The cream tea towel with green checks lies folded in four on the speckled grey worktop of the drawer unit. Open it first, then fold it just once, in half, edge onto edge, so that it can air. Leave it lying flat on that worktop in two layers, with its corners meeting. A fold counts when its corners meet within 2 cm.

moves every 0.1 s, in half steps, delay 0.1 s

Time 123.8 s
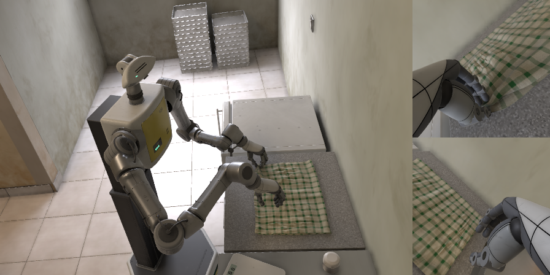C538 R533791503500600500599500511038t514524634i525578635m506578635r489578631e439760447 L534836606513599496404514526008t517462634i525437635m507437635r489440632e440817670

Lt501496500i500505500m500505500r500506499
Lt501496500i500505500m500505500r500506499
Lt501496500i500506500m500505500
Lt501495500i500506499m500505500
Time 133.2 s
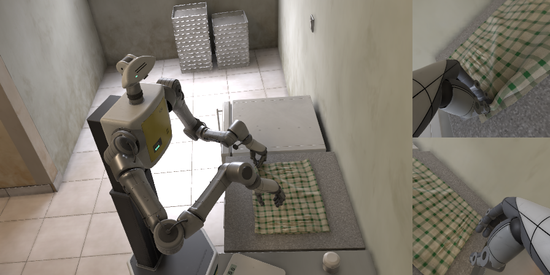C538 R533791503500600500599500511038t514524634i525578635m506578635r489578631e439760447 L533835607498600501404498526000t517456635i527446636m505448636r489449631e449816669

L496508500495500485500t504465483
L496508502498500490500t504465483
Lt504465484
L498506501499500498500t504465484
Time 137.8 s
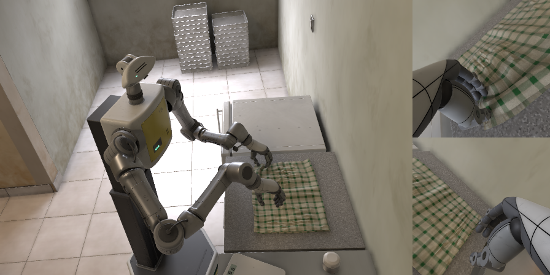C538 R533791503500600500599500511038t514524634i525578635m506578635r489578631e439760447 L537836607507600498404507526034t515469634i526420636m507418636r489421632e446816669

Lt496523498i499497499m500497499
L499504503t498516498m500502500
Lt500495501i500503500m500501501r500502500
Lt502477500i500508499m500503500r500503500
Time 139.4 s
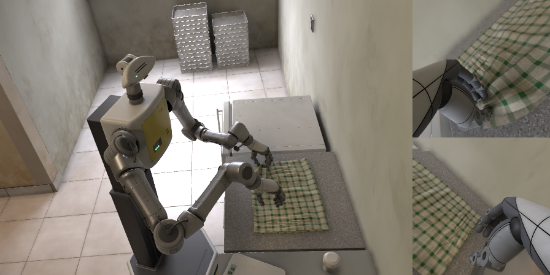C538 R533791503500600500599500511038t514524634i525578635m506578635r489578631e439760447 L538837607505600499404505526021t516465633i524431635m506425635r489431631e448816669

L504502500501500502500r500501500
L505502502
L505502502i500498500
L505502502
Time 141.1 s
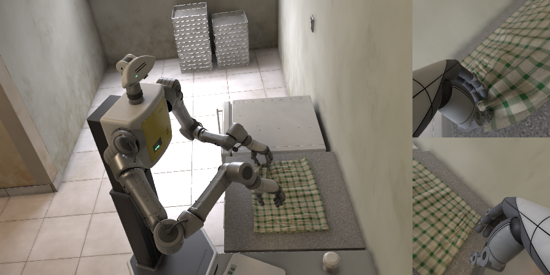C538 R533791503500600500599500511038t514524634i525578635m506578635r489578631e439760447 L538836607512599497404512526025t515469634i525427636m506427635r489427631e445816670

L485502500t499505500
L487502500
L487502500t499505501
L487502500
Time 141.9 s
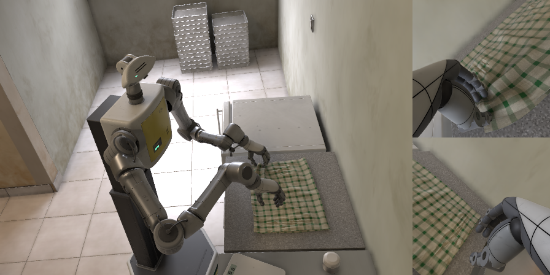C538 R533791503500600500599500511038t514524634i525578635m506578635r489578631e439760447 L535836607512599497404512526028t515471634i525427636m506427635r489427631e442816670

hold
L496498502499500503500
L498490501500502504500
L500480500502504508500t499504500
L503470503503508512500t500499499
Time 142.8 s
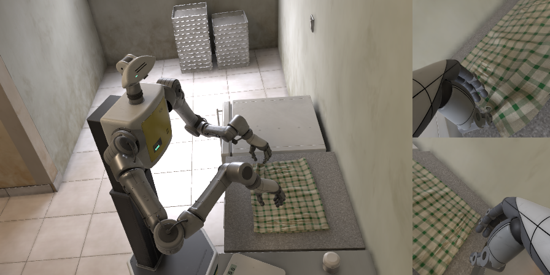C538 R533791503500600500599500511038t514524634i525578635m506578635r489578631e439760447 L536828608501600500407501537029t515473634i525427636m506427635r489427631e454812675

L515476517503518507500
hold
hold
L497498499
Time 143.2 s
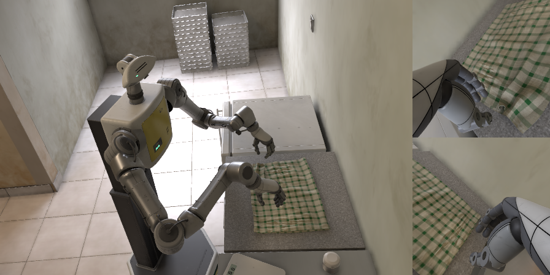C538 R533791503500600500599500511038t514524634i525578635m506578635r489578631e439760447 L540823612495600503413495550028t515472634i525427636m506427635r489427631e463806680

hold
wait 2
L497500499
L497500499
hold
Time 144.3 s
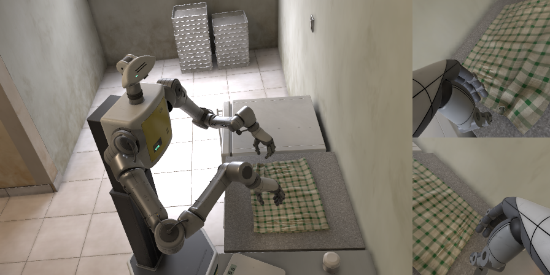C538 R532792506500600501599499514038t514524634i525578635m506578635r489578631e439761447 L540823612495600503414494551028t515472634i525427636m506427635r489427631e464806680

R496518568503478497500 L516496497499516498500
R494520582502476495500 L521498497499518498500
R493524594502472495500 L523498498499522498500
R494526600505470496500 L525496497497524499500
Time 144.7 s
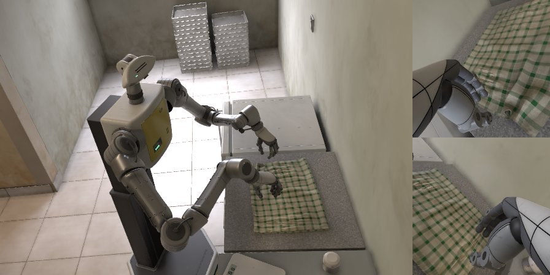C538 R532796521503600502595497530038t514524634i525578635m506578635r489578631e443765452 L545823611496600503421495561028t515472634i525427636m506427635r489427631e467803682

R494528602504468494500 L527496496497524499500
R494528602504468494500 L527496496497524499500
R493528603504468494500 L526494494498524496500
R493526603506468495500 L525496497498524496500
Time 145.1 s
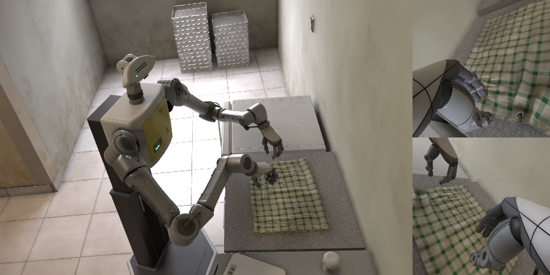C538 R532802543506600505586492551038t514524634i525578635m506578635r489578631e449771461 L551822610497600502434497575028t515472634i525427636m506427635r489427631e474799684

R493526603506468495500 L526496494497524499500
R494526602504468494500 L526496494497524499500
R495526599504468494500 L526496494499524498500
R494528600504468494500e536504554 L524496495499524498500
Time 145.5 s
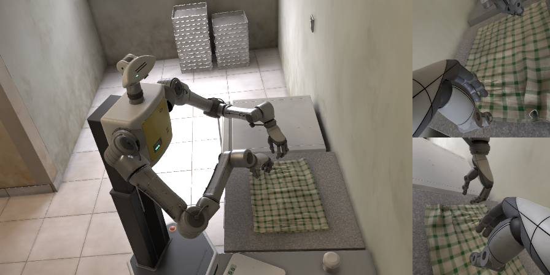C538 R531808566508599509571488570038t514524634i525578635m506578635r489578631e456775472 L557822609499600501448498586028t515472634i525427636m506427635r489427631e480794685

R495530599505470496500 L528498494497526499500
R497530598505470496500 L530502493497526499500
R499532598506468495500 L531506490497528499500
R501534597506468495500 L534510488499530498500
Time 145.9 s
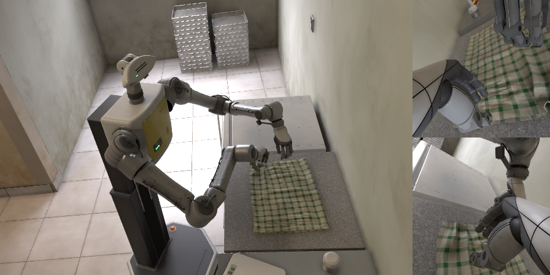C538 R531815588508599514552484584038t514524634i525578635m506578635r489578631e464776484 L564823608500600500466500594028t515472634i525427636m506427635r489427631e487789683

R504536589505472497500 L535512486499530498500
R505534582504474498500 L533514485499528498500
R504530566504478498500 L527512487500524500500
R504522551504484498500 L522510490500520500500
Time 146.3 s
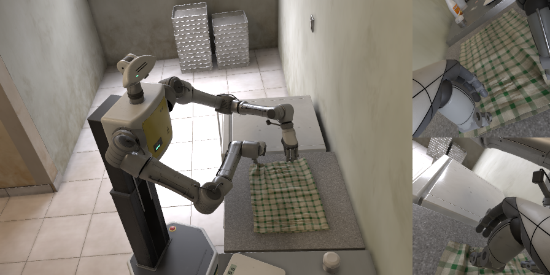C538 R532823607506598518533481592038t514524634i525578635m506578635r489578631e472774499 L572826605500600499487501599028t515472634i525427636m506427635r489427631e496785678

R503514534504490498500 L514506491499514498500
R499508522502494499500 L506502495499508498500
L501500497500504500500
R496498502
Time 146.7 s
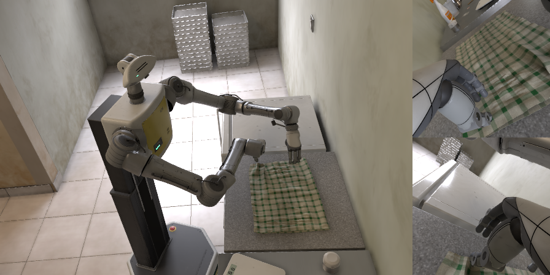C538 R533826614505598520527479594038t514524634i525578635m506578635r489578631e475772508 L575828604500600499496501600028t515472634i525427636m506427635r489427631e501783673

hold
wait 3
R497498499 L495496498
R499498498500498500500
R497498499
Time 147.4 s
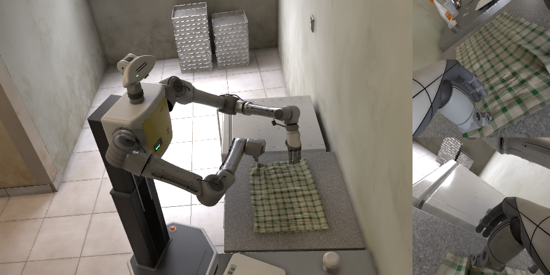C538 R533826614505598520527479594038t514524634i525578635m506578635r489578631e475773508 L575828604500600499496501600028t515472634i525427636m506427635r489427631e501782673

hold
hold
R497512497 L497510499
R497526497 L497524499
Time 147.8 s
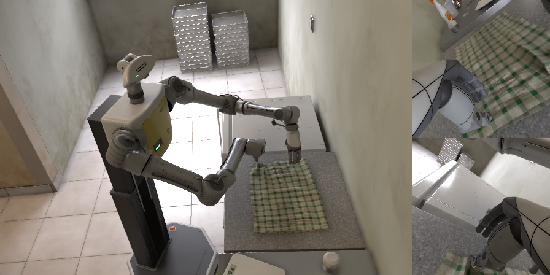C538 R533826614505598520526479594038t514524634i525578635m506578635r489578631e475772508 L575828604500600499496501600028t515472634i525427636m506427635r489427631e501783673

R497530497 L497528499
R497526499 L497522499
R496520500 L497518499
R496516500 L497514499
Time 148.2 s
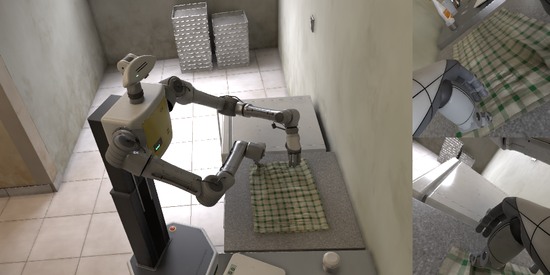C538 R533832614505598520526479594038t514524634i525578635m506578635r489578631e474775510 L575833604500600499496501600028t515472634i525427636m506427635r489427631e500784671

R495512498 L497510499
R497510497 L497508499
R497506499 L497504499
hold
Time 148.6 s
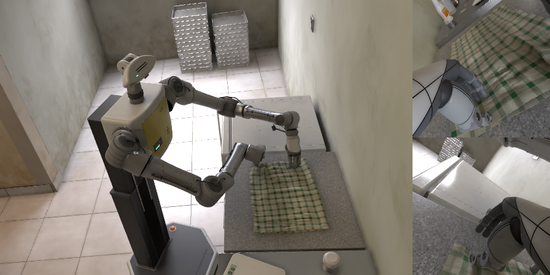C538 R533835614505598520526479594037t514524634i525578635m506578635r489578631e473776510 L575836604500600499496501600028t515472634i525427636m506427635r489427631e500785671

hold
R497504499 L497500499
L497502499
L500502500
L504500500
Rt500498500 L508500498
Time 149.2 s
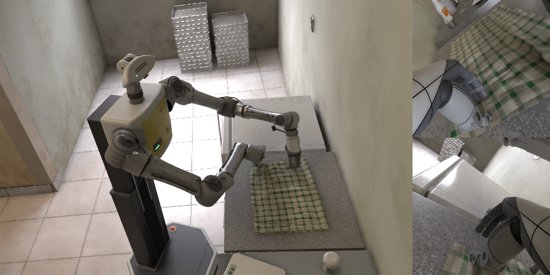C538 R532835614505598520526480594037t514525634i525578635m506578635r489578631e473776511 L575836604500600499496501600028t515471634i525427636m506427635r489427631e500785670

L511500499
R497504499 L513500500t500500501i500500499
L515500500
L515502500t500501501
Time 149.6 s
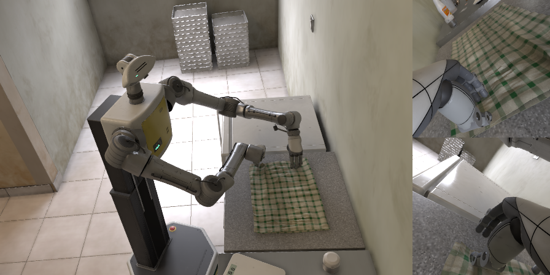C538 R533835614505598520526480594037t514524634i525578635m506578635r489578631e473776511 L577836604500600499496501600027t515471634i525427635m506427635r489427631e502784669

L515500500
Rt500498501 L513500500
L511502499t500503500i500500501
Rt499497501 L509502500
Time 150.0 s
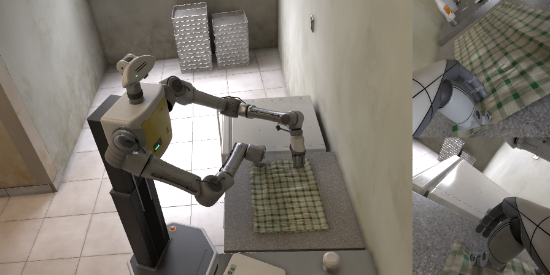C538 R533835614505598520526480594037t514525634i525578635m506578635r489578631e473776511 L580836604500600499496501600027t515470635i525427635m506427635r489427631e504783666

hold
L503500501
Lt499503500
Rt499496501
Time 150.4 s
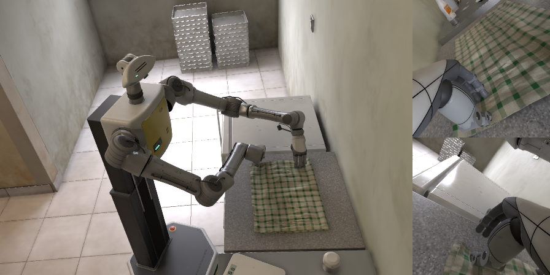C538 R533835614505598520526480594037t514525634i525578635m506578635r489578631e473776511 L582836604500600499496501600027t515471634i525427636m506427635r489427631e505782665

hold
Li499500499
L500496500
L500492500
R497494497 L497488499t500501500i500499500r500501500
R497478497t499496500 L497484499t500494499i500502500m500501500r500504500
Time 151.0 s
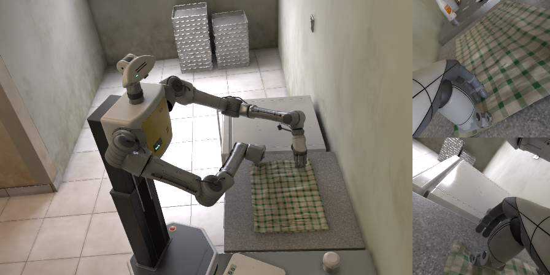C538 R533835614505598520526480594037t514524634i525578635m506578635r489578631e473776511 L582836604500600499496501600029t515473634i524427635m506427635r489427631e505782665

R497454497 L497468499t500499500i501499501m500500501r500499500
R494434492502502499500t500501499 L496452500t500498500i500499500m500501500r500501500
R494428477500506500500t501503500 L495446504t500501501i500500501m500499500r500498500
R492434455498510501500 L494448507i500501500
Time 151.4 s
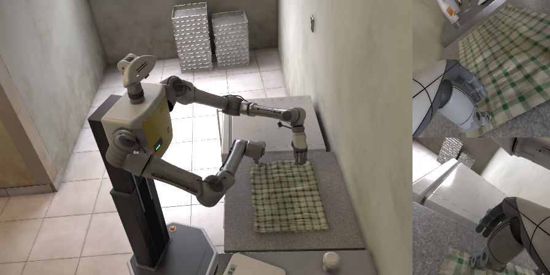C538 R533827613505598520526479594040t514521634i525578635m506578635r489578631e474773507 L582830604500600499496501600027t515471634i525427635m506428636r489428631e506780667

R490448432496514502500 L495456513t500501500m500499500
R491464414497518503500 L492466517
R489474401495520504500e476490421 L494472520
R489476395495522504500 L492474521
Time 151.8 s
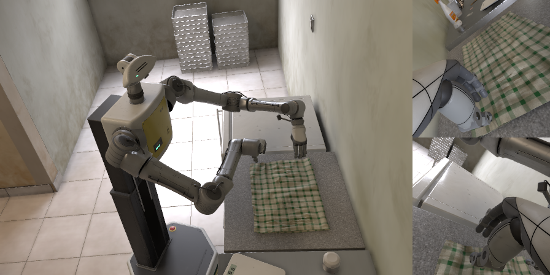C538 R531816600506598518536481591038t514524635i525578635m506578635r489578631e472771494 L582821607500600499496501600028t515471634i525428635m506427635r489427632e506777671

R489478395495522504500 L492474521
R489480395495522504500 L493474523
R488478393494522505500 L495474522
R489480395494522505500 L494474520
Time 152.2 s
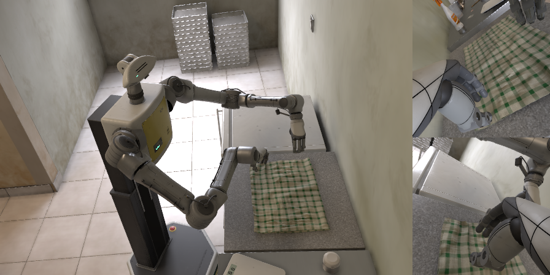C538 R530811577506599514551485585038t514524635i525578635m506578635r489578631e464770477 L581816612500600499496501600028t515471634i525428635m506427635r489427632e505775676

R491480394494522505500 L492474521
R491478394495522504500 L492474521
R489478395495522504500 L493474523
R488480393494524505500 L493474523
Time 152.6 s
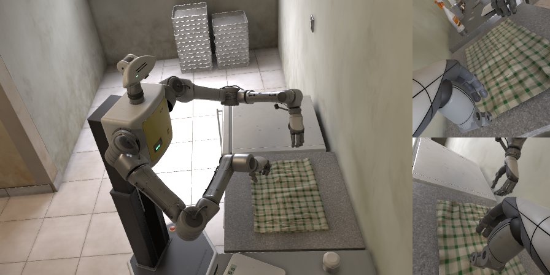C538 R528807555505599509565490575038t514524635i525578635m506578635r489578631e454766462 L580811617500600499496501600028t515471634i525428635m506427635r489427632e504773680

R491478394494524505500 L494474520
R490478397495522504500 L494474520
R489478395495522504500 L495474522
R489478395494522505500 L492476521
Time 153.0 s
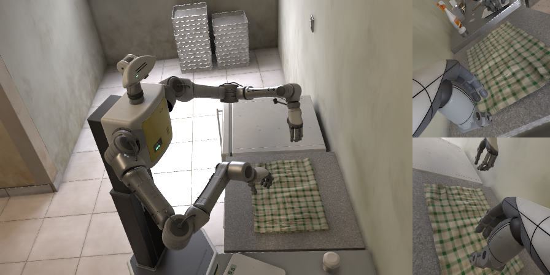C538 R526802532503600505577494563038t514524635i525578635m506578635r489578631e444761450 L579806622500600499496501600028t515471634i525428635m506427635r489427632e503771683

R490480403495520504500 L493476519
R493482417495518503500e465466468 L494478516
R494486439496514502500 L494484511
R495490460496508502500 L495490509
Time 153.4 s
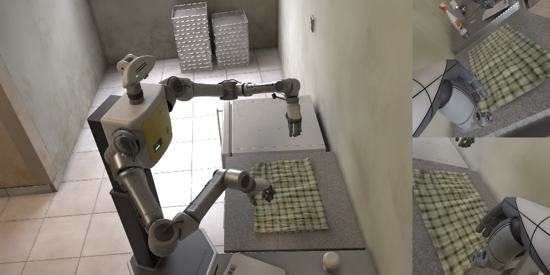C538 R524799512501600501586499551038t514524635i525578635m506578635r489578631e434754442 L578801626500600499496501600028t515471634i525428635m506427635r489427632e503768686

R496496482
hold
R497498499500500500500
hold
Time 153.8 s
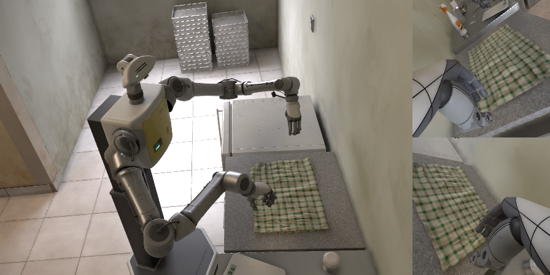C538 R524797507500600500588500548038t514524635i525578635m506578635r489578631e432752440 L578800627500600499496501600028t515471634i525428635m506427635r489427632e502768687

hold
L489502494500498500500
L478510486500496500500
L462522476499494498500
L446530465499492498500
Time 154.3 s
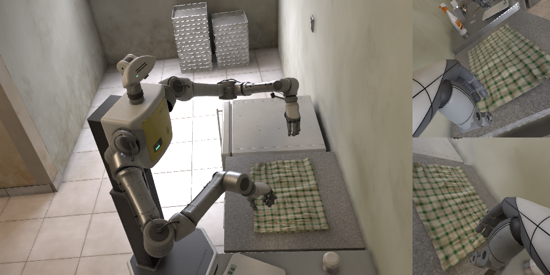C538 R524797506500600500588500548038t514524635i525578635m506578635r489578631e432752440 L576802626500600499495501600028t515471634i525428635m506427635r489427632e501769688

L434540458498488501500
L429544451498488501500
L426546450500488500500
L426546450500486500500
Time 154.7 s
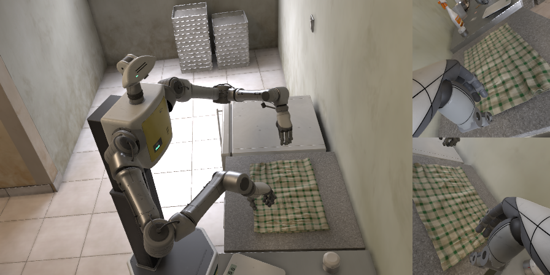C538 R524797507500600500588500548038t514524635i525578635m506578635r489578631e432752440 L564810617500600498487502599028t515471634i525428635m506427635r489427632e492777691

L430548453497488499500e452554491
L434552458497490499500e454554486
L445552466498492501500e460546485
L457552474500494500500
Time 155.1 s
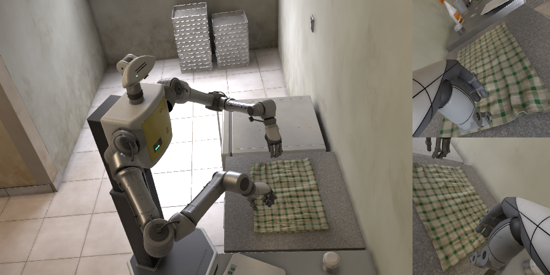C538 R524797506500600500588500548038t514524635i525578635m506578635r489578631e432752440 L549820607501600498478502598028t515471634i525428635m506427635r489427632e482788690

L475542485
L486532493
L492526497
L493526499
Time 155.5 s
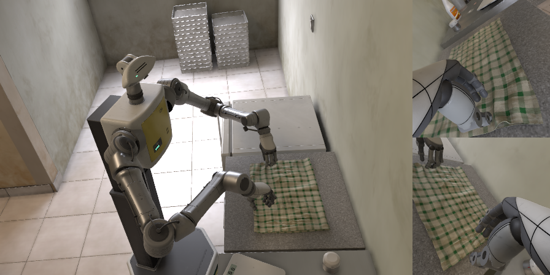C538 R524797506500600500588500548038t514524635i525578635m506578635r489578631e432752440 L543830604501600498476502597028t515471634i525428635m506427635r489427632e476794688

L492524502
L492518502
L492514502
L492512502
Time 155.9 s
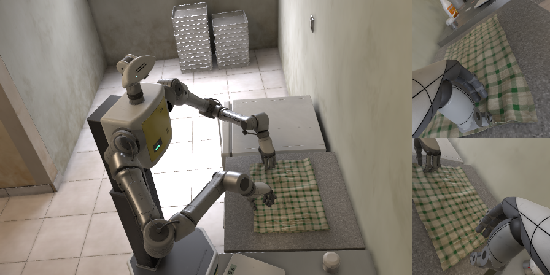C538 R524797506500600500588500548038t514524635i525578635m506578635r489578631e432752440 L542835604501600498476502597028t515471634i525428635m506427635r489427632e474796688

L494506501
L494504501
hold
hold
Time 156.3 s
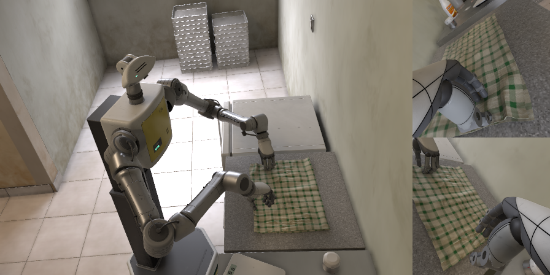C538 R524797506500600500588500548038t514524635i525578635m506578635r489578631e432752440 L541836604501600498476502597027t515471634i525428635m506427635r489427632e473796688

hold
L496492500t500501501
L491482500
R498498501 L481474502498506501500
L470472503498514501500
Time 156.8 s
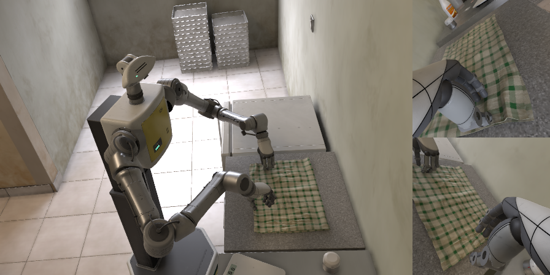C538 R524798506500600500588500548038t514524635i525578635m506578635r489578631e432752440 L541835604501600498476502597028t515472635i525428635m506427635r489427632e473796689

L464482503500518500500
L463496502500518500500
L472508502500512500500
L483516501
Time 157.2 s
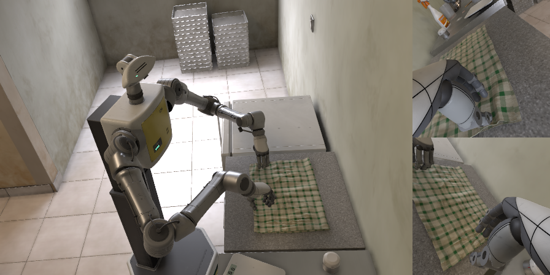C538 R524797506500600500588500548038t514524635i525578635m506578635r489578631e432752440 L534832604501600498487502599028t515472635i525428635m506427635r489427632e472793692

L489518501
L491514500
L494512501
L494510501e495510494
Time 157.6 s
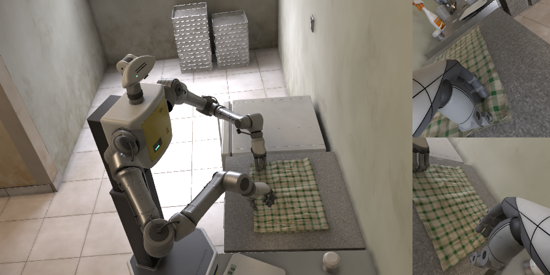C538 R524797506500600500588500548038t514524635i525578635m506578635r489578631e432752440 L532835604501600498489503599028t515472635i525428635m506427635r489427632e470794693

L494506501e497508493
L494506501t500500499
hold
hold
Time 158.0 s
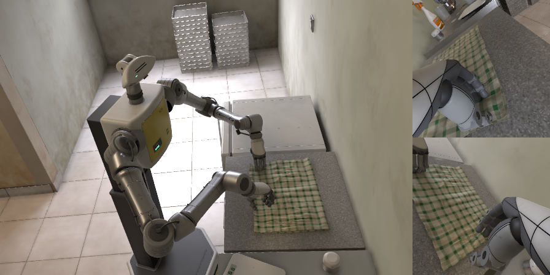C538 R524797506500600500588500548038t514524635i525578635m506578635r489578631e432752440 L531836604501600498489502599028t515471634i525428635m506427635r489427632e469795692

hold
hold
L496494500t500501501
L496482500
L501464502
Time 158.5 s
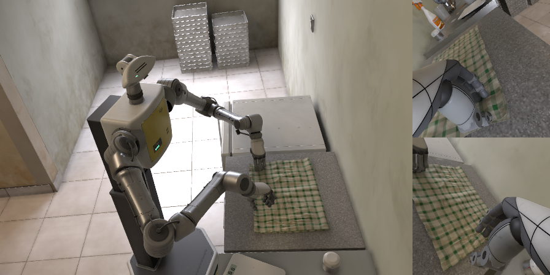C538 R524798506500600500588500548038t514524635i525578635m506578635r489578631e432752440 L531836604500600498489502599028t515472634i525428635m506427635r489427632e469795692

L504450505
L513450514
L525454526
L541448541
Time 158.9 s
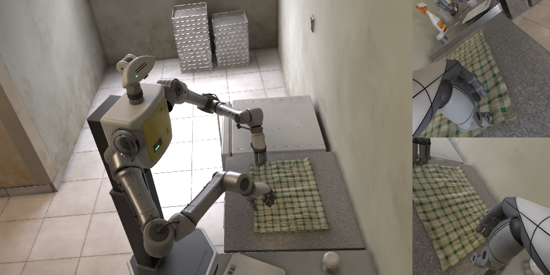C538 R524797506500600500588500548038t514524635i525578635m506578635r489578631e432752440 L533827606501600498489502599028t515472634i525428635m506427635r489427632e472791695

L549440552e533458518
L552434555e534456515
L554434554
L554434554
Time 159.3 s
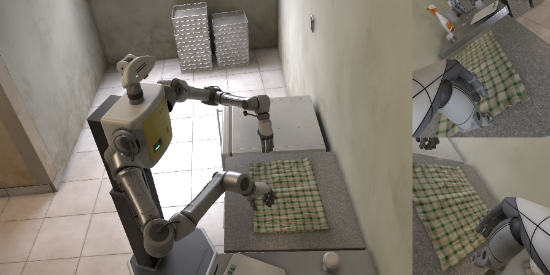C538 R524797507500600500588500548038t514524635i525578635m506578635r489578631e432752440 L544814617501600497489503599028t515472634i525428635m506427635r489427632e478782699

L551436553
L543444544
L531458534
L517474518
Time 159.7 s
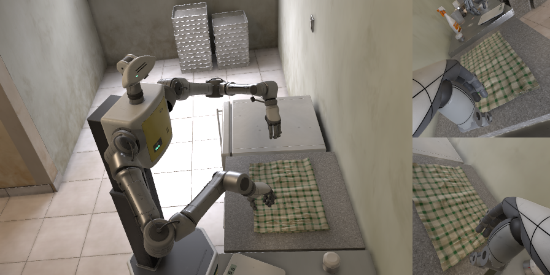C538 R524797507500600500588500548038t514524635i525578635m506578635r489578631e432752440 L554802628500600497489503599028t515472634i525428635m506427635r489427632e484773702

hold
hold
hold
hold
